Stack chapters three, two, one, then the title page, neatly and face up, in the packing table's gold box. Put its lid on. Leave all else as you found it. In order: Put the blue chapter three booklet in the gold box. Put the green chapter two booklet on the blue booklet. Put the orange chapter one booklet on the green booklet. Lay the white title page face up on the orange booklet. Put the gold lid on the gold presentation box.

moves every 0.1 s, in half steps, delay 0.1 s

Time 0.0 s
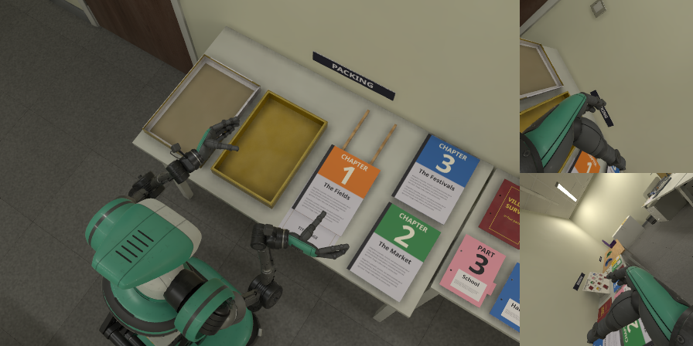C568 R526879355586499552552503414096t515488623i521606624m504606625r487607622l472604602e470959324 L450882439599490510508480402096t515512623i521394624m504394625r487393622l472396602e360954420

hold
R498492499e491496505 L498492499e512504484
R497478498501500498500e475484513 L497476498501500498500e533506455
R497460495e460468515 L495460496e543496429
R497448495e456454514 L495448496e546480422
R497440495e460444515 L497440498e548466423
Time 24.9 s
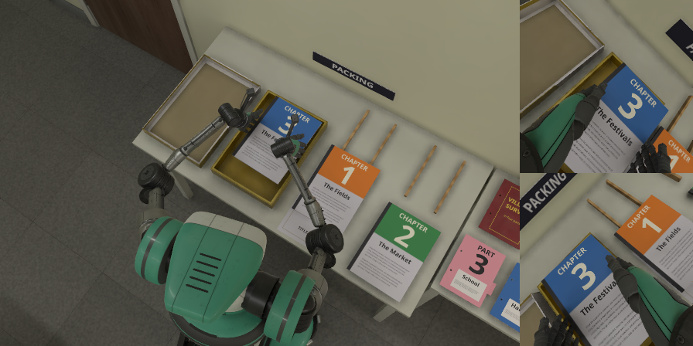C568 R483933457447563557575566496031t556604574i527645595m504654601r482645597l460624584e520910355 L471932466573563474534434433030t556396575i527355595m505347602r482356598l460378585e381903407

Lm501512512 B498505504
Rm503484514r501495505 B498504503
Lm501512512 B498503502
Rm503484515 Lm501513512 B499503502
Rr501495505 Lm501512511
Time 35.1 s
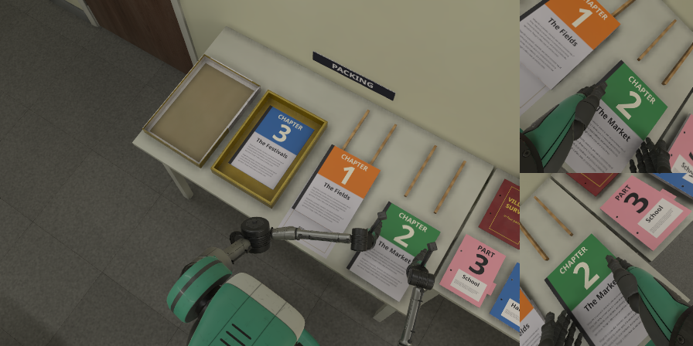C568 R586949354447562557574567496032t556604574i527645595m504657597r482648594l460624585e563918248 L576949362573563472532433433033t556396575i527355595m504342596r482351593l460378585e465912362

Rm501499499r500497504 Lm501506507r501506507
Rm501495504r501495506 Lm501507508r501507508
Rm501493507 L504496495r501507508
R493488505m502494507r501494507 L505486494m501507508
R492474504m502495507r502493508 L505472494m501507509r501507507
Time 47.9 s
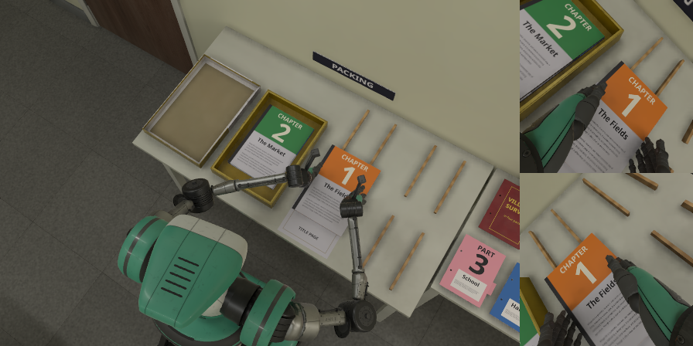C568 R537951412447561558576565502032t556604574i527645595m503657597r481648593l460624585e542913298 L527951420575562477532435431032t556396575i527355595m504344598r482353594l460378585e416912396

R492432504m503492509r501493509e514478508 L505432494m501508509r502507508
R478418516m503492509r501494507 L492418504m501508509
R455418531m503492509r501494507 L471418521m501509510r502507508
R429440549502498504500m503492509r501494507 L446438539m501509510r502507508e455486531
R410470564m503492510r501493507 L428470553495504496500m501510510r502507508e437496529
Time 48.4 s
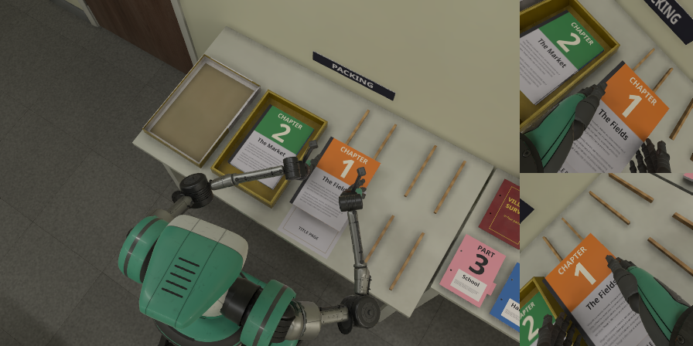C568 R533934415447562558576565501031t556604574i527645595m504656599r482647595l460624585e543909306 L522933424575562478533436431031t556396575i527355595m504345600r482354596l460378585e411907402

R402490570501498506500m503491510 L420492560m501509510r502507508e429504523
R401496572m503489512r501492508 L420498560495506496500m501509510e430506519
R401496572502498504500r501491509 L422498558e431504514
R399498571502498504500 L422498558495504496500m501510510r502507507e433502511
R398496572m503489511r501491509 L420496560495504496500m501509510r502506507e438498508
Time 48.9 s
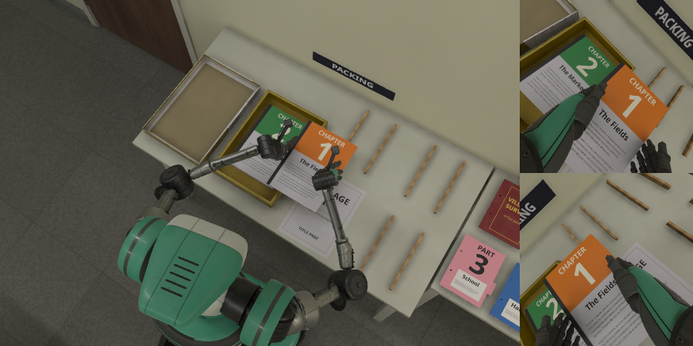C568 R513932431447562557576565499031t556604574i527645595m504655600r482645596l460624585e535911323 L502932439574562476533435432031t556396575i527355595m504345601r482354597l460378585e396907407

R396496571501498506500r501491509 L422498558m501510510r502507507e441496504
R399494571m503489511r501491509 L422498558495504496500
R397496570r501491509 L422500558m501511511r502507507
R403498566503498505500 L427500555r502508508
R412496561r501492509 L437500548497506495500
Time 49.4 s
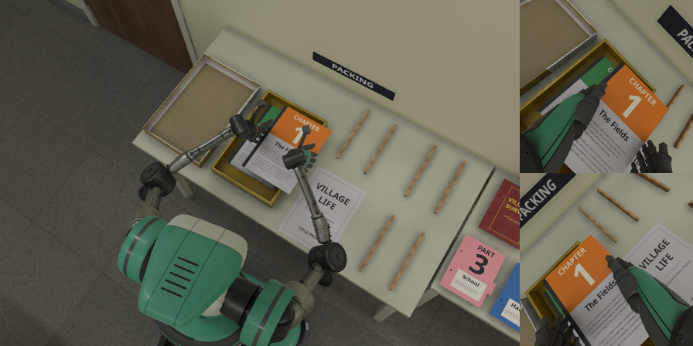C568 R491933448447563556576565497030t556604574i527645595m504653602r482644598l460624585e520908343 L479932457574563475533434433031t556396575i527355595m504346601r482355597l460378585e381905408

R429494549e450476542 L453500534m501511511
R449494533505498507500r501493508 L472498519
R467494520r501493507 L491498505
Rr501494507 Lm501511511
Rm502490510
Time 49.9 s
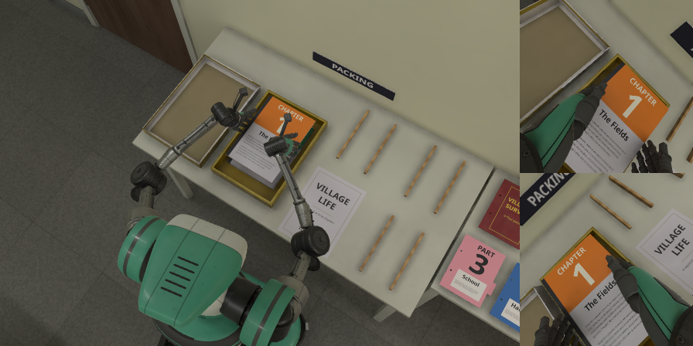C568 R477933458447563556575566496030t556604574i527645595m505653602r482644598l460624585e508903352 L466932467573563474533434433031t556396575i527355595m504346601r482355597l460378585e375904408

R486494505
hold
Rr501493507 Lm501512511
Rr500494506
R488500503r500493506 L510504490
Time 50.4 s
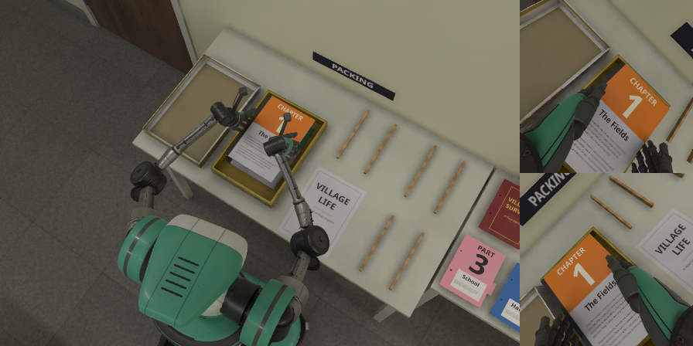C568 R477933458447563556575566496030t556604574i527645595m504653602r482645598l460624585e508903352 L465932467573563474533434433030t556396575i527355595m504346601r482355597l460378585e375904408

R488508503503496505500r501494505 L506512492497502495500m501512512r502507508
R490528500r501493506 L505530494m501512512
R493548499 L504550495495502493500
R493558499r501493507 L502560494m501510510
R494552501503496502500r501493507 L504556495r501506506e497516490
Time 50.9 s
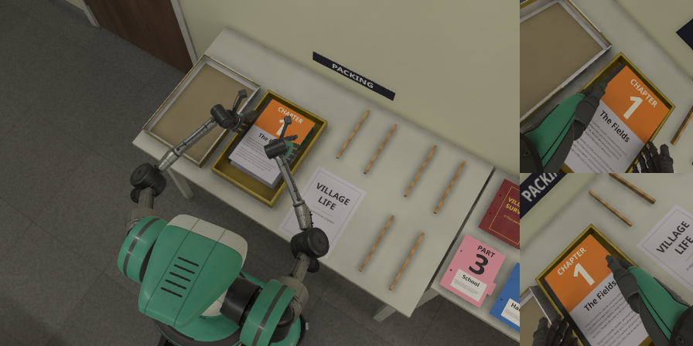C568 R477939458447563556575566497030t556604574i527645595m504653603r482643599l460624585e508905351 L465938468573563474533433433029t556396575i527355595m505349604r483357600l460378585e374906407

R494540501r501493506 L507542495m500508508
R494528501r501494505 L505530494r501503503
R492516501502500504500m502493507r501495504 L507518495500500497500m500507507
R493504502502500501500m502494506r500497504 L507508495500498500500r501503502
R496502505500502497500r500498503 L508504496500498503500m501507506r501504504
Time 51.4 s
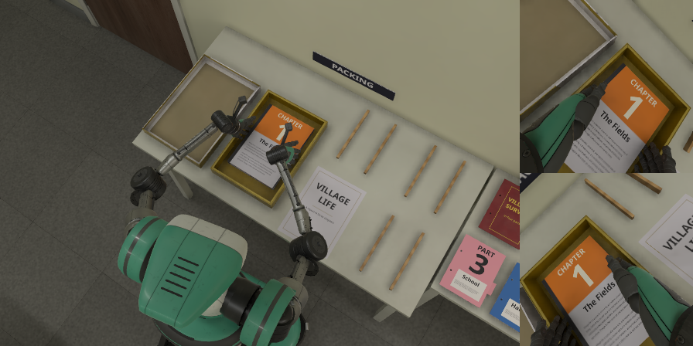C568 R478950457447564556575566497029t556604574i527645595m505650606r483640601l460624585e507909349 L464949468574562474533433433029t556396575i527355595m504349605r483358601l460378585e374909406

R498502506497506495500 L508506499503496505500m500507506r501503502
R499502504495506493500r500499501e492484514 L507506501503496505500m500506505r500501501
R500500503497504495500r500501500 L506504499502496504500m500504504
Rm501497503r500501499 L504502498502498501500m500501502r500498498
Rr500504496 Lm500501501r499497496
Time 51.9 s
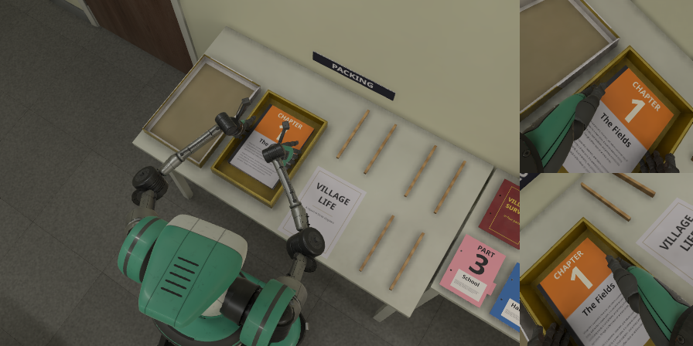C568 R478951458452568556578562492027t556604574i527645595m506648608r483640602l460624585e505906352 L464950469571567479539437433028t556396575i527355595m505352608r483360602l460378585e375909406

R500500500500500500500m500499501r500504495 Lm500502502r499496496
Rm500500499
Rm500501499 Lm499500500
Rm500502498
Rm499504495 Lm499500499
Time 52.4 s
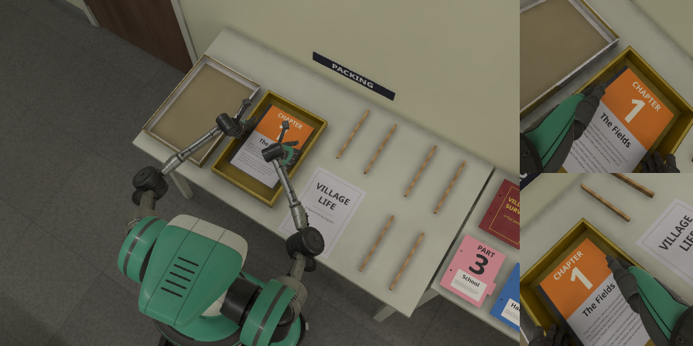C568 R478951458453568556578562491028t556604574i527645595m505648607r483645597l460624585e505906352 L465951468571567479539438432028t556396575i527355595m505351607r482355597l460378585e375909406

Rm499504495 Lm500499499
Lm500498498
Lm500497497
hold
Lm500498498
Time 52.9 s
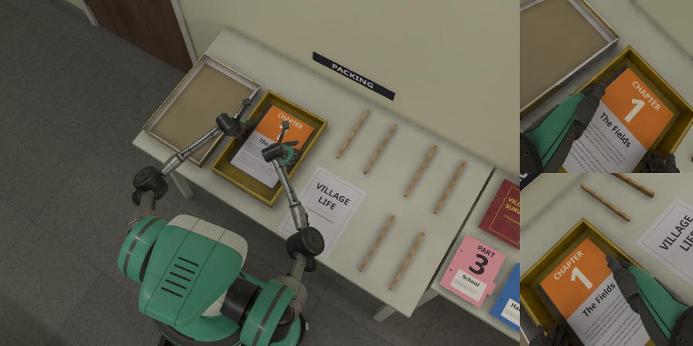C568 R478951458452568556578562491030t556604574i527645595m505653602r483645597l460624585e505906352 L465951468571567479539437433030t556396575i527355595m504348604r482355597l460378585e375909406

R500492500 L500494500
R498480499 L500490500
R498458499e511482506 L500486500
R500434500 L498486499
R518424494502496494500 L498480499
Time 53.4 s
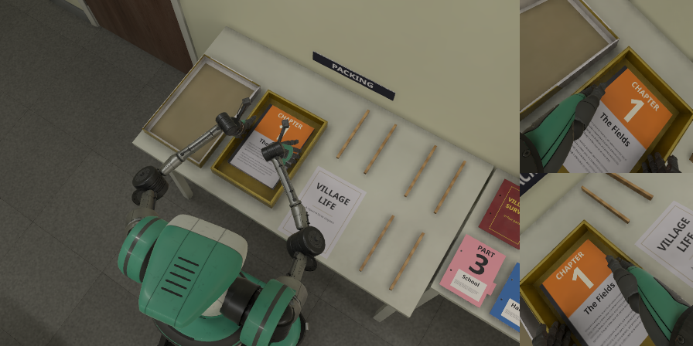C568 R478947458453568556578562491030t556604574i527645595m505653602r483645597l460624585e506905352 L465949468571567479539437433031t556396575i527355595m504346602r482355597l460378585e375908406

R545430485507492488500 L500474500
R574452477510488480500 L501466498
R592478470513486474500 L501462498
R599496468515484471500e579508445 L504462495
R599498468515482471500e576506438 L507466491502504501500
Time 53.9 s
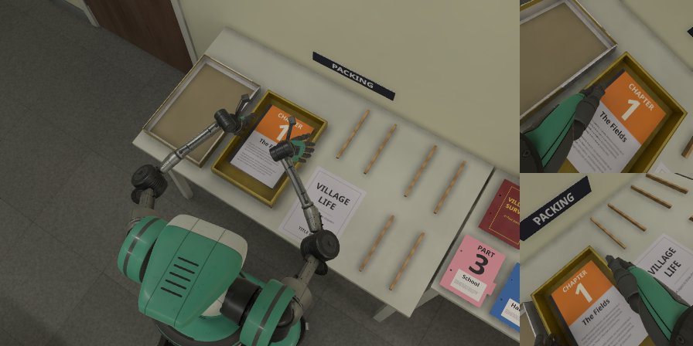C568 R492932454458571557586550501030t556604574i527645595m505653602r483645597l460624585e518903347 L465942468571567479539437433031t556396575i527355595m504346602r482355597l460378585e375906407

R594496467515482471500e569504435 L511470486502508501500
R588498465516484470500e562502434 L518474481502510504500
R580500466516484470500 L521476476503512502500
R573498468517484472500 L524482473503512502500
R563496468515484471500 L525490471503514502500
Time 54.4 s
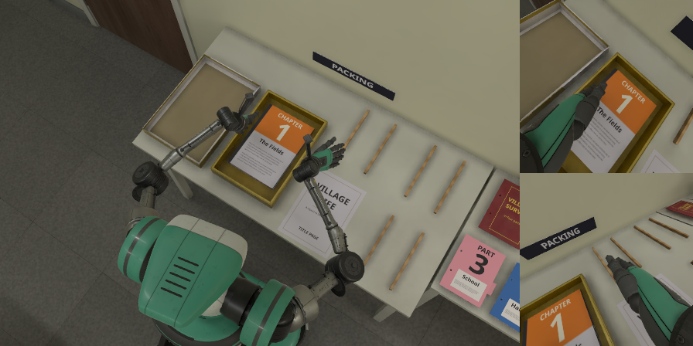C568 R519932444470572562595520523030t556604574i527645595m505653602r483645597l460624585e538904327 L469934464568569475535439428031t556396575i527355595m504346602r482355597l460378585e377904409

R556496468516484470500 L527498468503516502500
R547498466516482470500 L529502467503516502500
R539498467515482471500e530492439 L530504465505516504500
R529500467517484472500e523492444 L530504465505516504500
R519500466517484472500 L529506467503518502500
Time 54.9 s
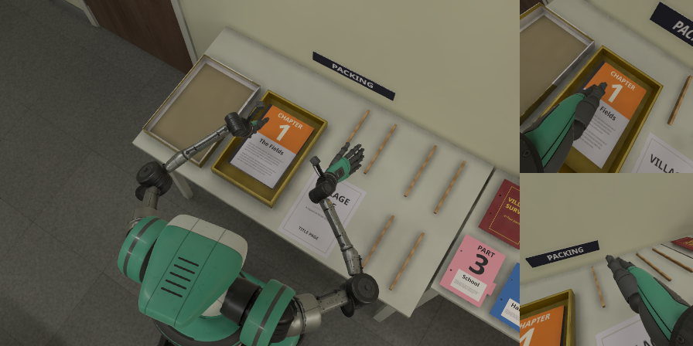C568 R532931436479570568592490538030t556604574i527645595m505653602r483645597l460624585e546902311 L476934455562572468526443422031t556396575i527355595m504346602r482355597l460378585e381905409

R507504465515484471500 L529506467503518502500
R496504466516484470500 L529506467505516504500
R484506465516484470500 L531504466505516504500e518496504
R476508463515482471500 L530504465505516504500
R467510464517482472500 L530506465502516504500
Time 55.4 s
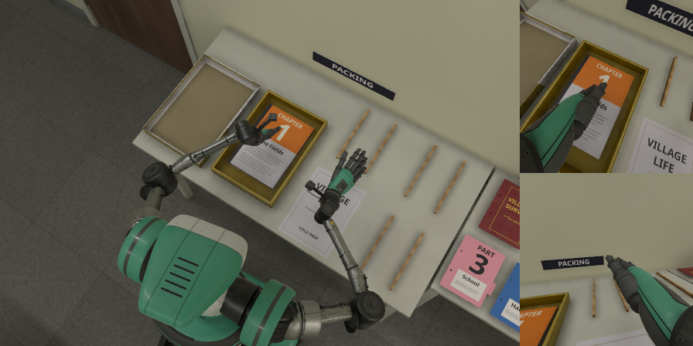C568 R532932428487565575580462547030t556604574i527645595m505653602r483645597l460624585e547903300 L483936447555574462516446417031t556396575i527355595m504346602r482355597l460378585e384905409

R458512462517482472500 L530504465502516504500
R450514461516484470500e495512468 L529504467503516502500
R444516458516484470500e494512472 L527504468505516504500
R435520459518482471500e490518477 L526506470503514502500
R428524459515482471500e488522480 L525506471503512502500
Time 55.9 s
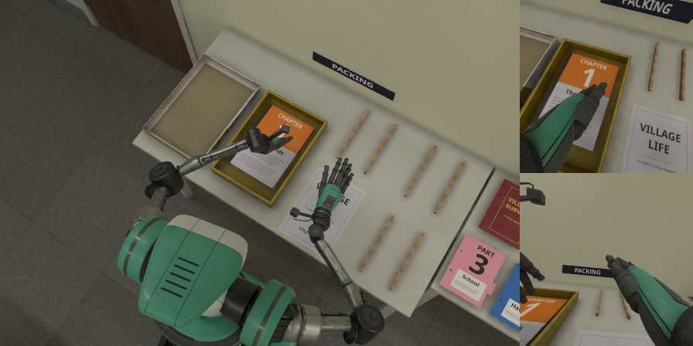C568 R519935417492556582556434550030t556604574i527645595m505653602r483645597l460624585e546908290 L491937437546578457505449414031t556396575i527355595m504346602r482355597l460378585e391905408

R421522458515482471500e487522485 L523504474503512502500
R415524456516482470500e486524489 L521502476503512502500
R416524458517484472500e485524493 L518502481502510501500
R426522462514486475500 L511502486502506501500
R444516471510488480500 L507500491502504501500
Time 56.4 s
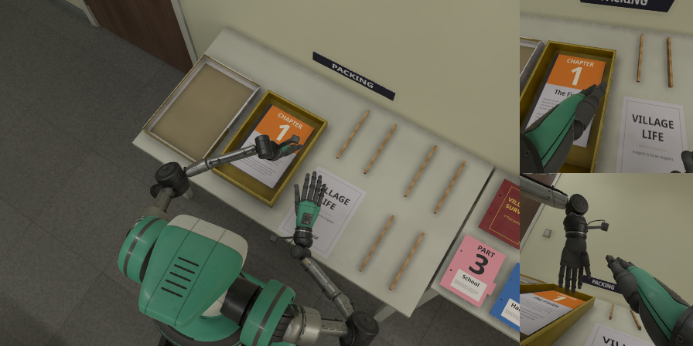C568 R500941407493547588531417547030t556604574i527645595m505653602r483645597l460624585e543913287 L496939431540579454498451413031t556396575i527355595m504346602r482355597l460378585e395905408

R462512480507492488500 L507500491502504501500
R480504490504494495500 L505500494
R492500497501498498500 L502500497
hold
hold
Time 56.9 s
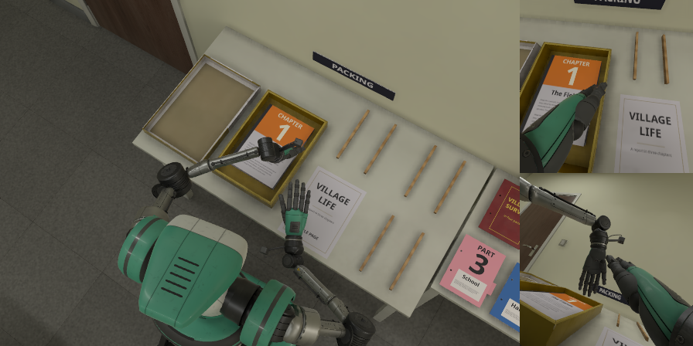C568 R491943402492543590519412543030t556604574i527645595m505653602r483645597l460624585e541915287 L498939429538580454495452412031t556396575i527355595m504346602r482355597l460378585e397905408

R500500500
B495499494
B484496480
B469492462
B457489448
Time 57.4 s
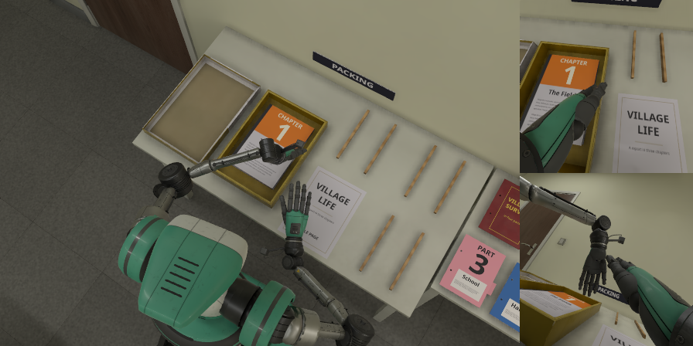C568 R493944400494543590520412544030t556604574i527645595m505653602r483645597l460624585e540915281 L500940426537580452494451413031t556396575i527355595m504346602r482355597l460378585e398905406

B450487440
B450487440
B457489448
B470493462
B486497481
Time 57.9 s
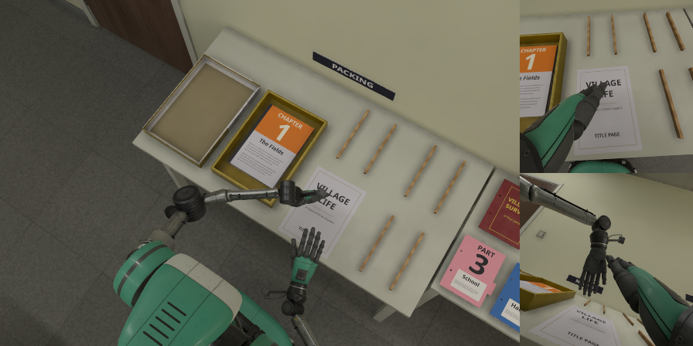C568 R503942359512542590528412538030t556604574i527645595m505653602r483645597l460624585e525915236 L515938383527580447476452415031t556396575i527355595m504346602r482355597l460378585e412905386

hold
hold
hold
hold
hold
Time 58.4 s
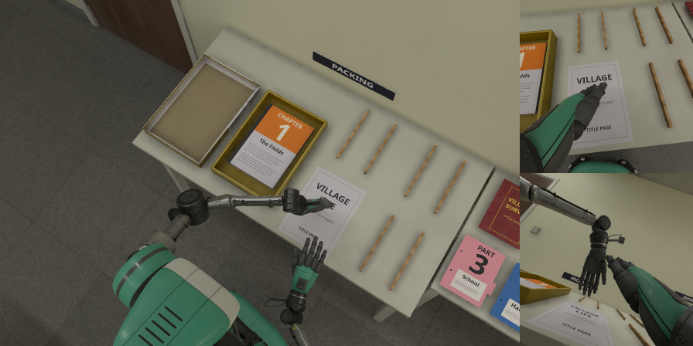C568 R504943355515543589529412537030t556604574i527645595m505653602r483645597l460624585e522915229 L517940379525580446474452417031t556396575i527355595m504346602r482355597l460378585e413905383

hold
hold
hold
hold
hold
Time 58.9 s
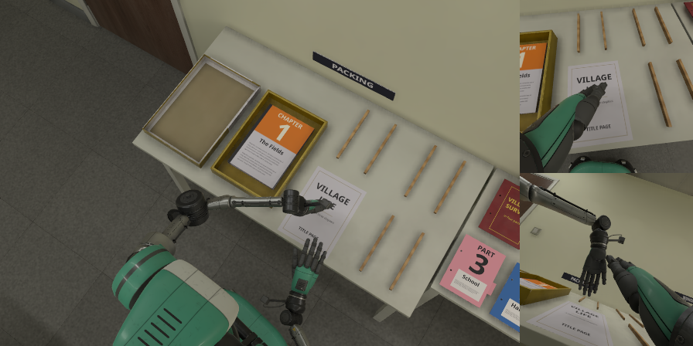C568 R504943354515543589529412537030t556604574i527645595m505653602r483645597l460624585e522915229 L517939378525580446473452417031t556396575i527355595m504346602r482355597l460378585e413905383

Rt501499500i500499500
Rt515487507i497493508m499485513r500495505
Rt523460525i493480518m499438524r501465521l501486512
Rt507431541i491471523m501402496r505417512l509445519
Rt466413543i492472518m502415460r507406470l516421492
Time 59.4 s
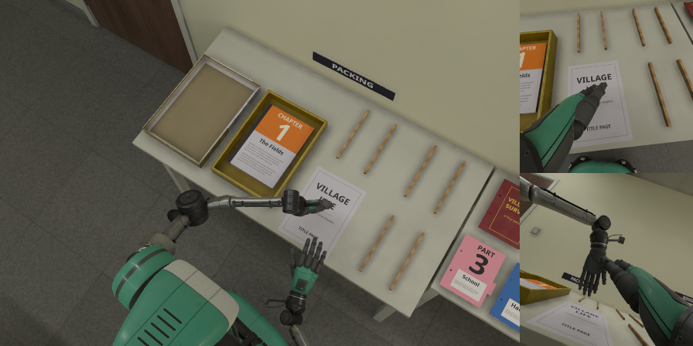C568 R504943354515543589529412537028t571589583i523636605m504628620r483633607l461620589e522915229 L516939378525580446473452417031t556396575i527355595m504346602r482355597l460378585e413905383

Rt443425525i496482509m501458455r505439451l515437460
Rt455454506i498490504m500491474l514476460
Rt476480498m501498493l505497481
Rt489491498m500500495r500500494l502500494
Rr500500495l501501496
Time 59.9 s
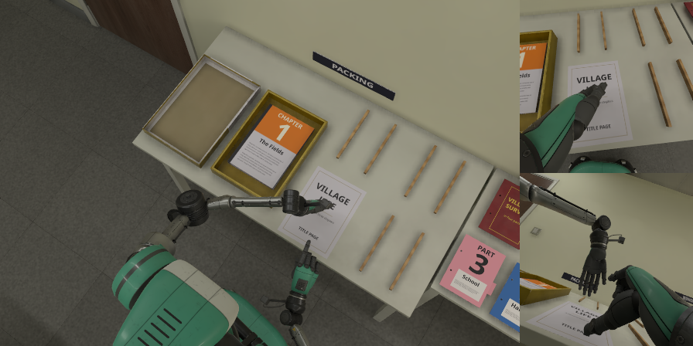C568 R504943354515543589529412537067t521492624i516603625m506544577r490540571l478539563e522915229 L516939378525580446473452417031t556396575i527355595m504346602r482355597l460378585e413905383

Rm500500498r500501497l500500498
Rl500500499
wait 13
R496508502t499506501i499498500 L501510496
R495522503t499512501i499492500 L502524491
R489540507t500515501i500489500 L504546482
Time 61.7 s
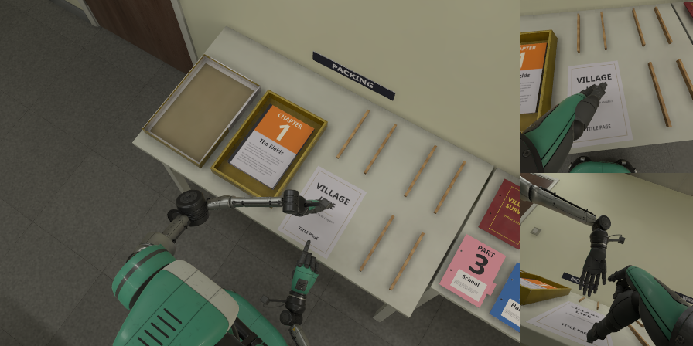C568 R503943354515543589529412537068t515490624i515601625m506543574r490540566l479539560e522916229 L517940378525580446473452416031t556396575i527355595m504346602r482355597l460378585e413905383

R484554510t500512500i500491499 L504560475
R483564512t500512500i500490500 L505566474
R485566513t500513500i500488500 L503558480
R483566512t500512500i500488500 L501544488
R483562512t500510500i500488500 L499530494
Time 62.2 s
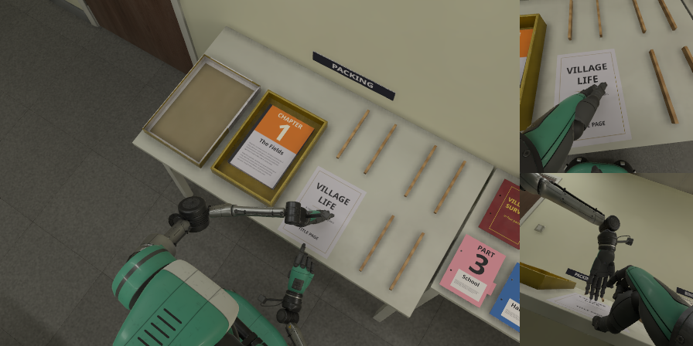C568 R500958357515542589529412537037t515511625i515583625m506543574r490540566l479539560e517923235 L518954372525580446473452417031t556396575i527355595m504346602r482355597l460378585e413911379

R487546510t500509500i500488500 L498514493
R491530505t500508500i500495500 L491506485
R496514502t500502500i500495500 L481504472
Rt500503500 L474504462m499502501e479508504
Rt501505499i501493499r500500499 L472504455m499502502r499502501
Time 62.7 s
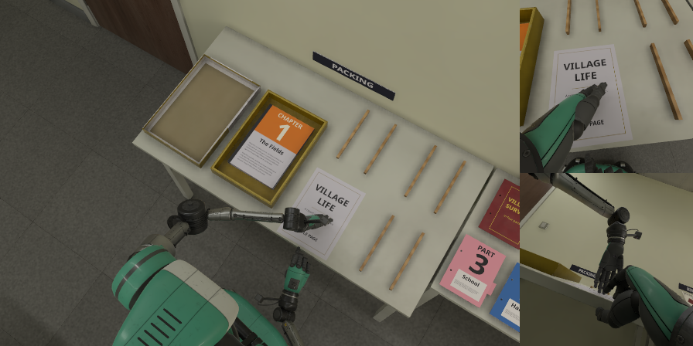C568 R497969359515543589529412537017t515524625i515570626m506543574r490540566l479539560e513928240 L516958369525581447473453416031t556396575i527355595m505345601r483354596l460378585e411914378

Rt500502500i500499500 L472502455r498502502
L477502464
L484502478
L491502488m498502502r498502502
hold
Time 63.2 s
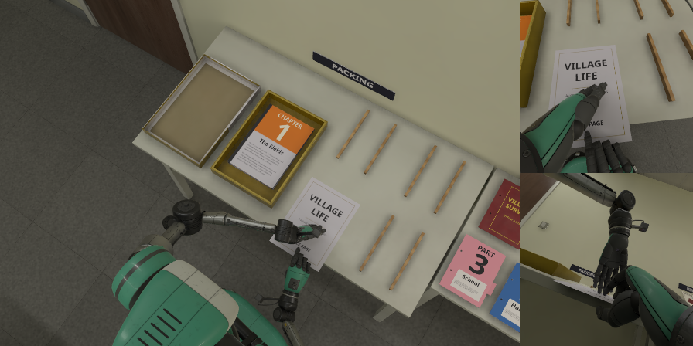C568 R497968359515543589529412537014t515526625i515567626m506543574r490540566l479539560e513928240 L510958360526581447473453416031t556396575i527355595m505346601r483355597l460378585e407916378

R500500500
hold
Rt500503500i500497500 L498502499m499501501
R497500500500502500500t500505500i500495500 L498492499
R496502502500504500500t500505500i500494500 L498476499
Rt500505500i500494500 L498450503m500499500
R497500500t500505500i501494500 L493428509496496499500r501499499
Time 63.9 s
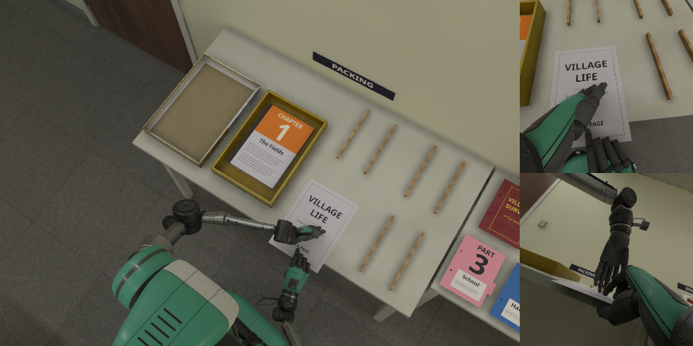C568 R497969359517543589530412537007t515531625i515562626m506543574r490540566l479539560e512929240 L510955359525580446473452416030t556396575i527355595m503348603r481356598l460378585e407915379

Rt500505500i501494500 L475426532492486497500e476478524
Rt500505500i501494500 L457438555487478495500e449482529
Rt500505500i501494500 L445452571483472492500m501500500
Rt500505500i501494499 L438464576481470492500
Rt500505500i501494499 L438470576482468494500
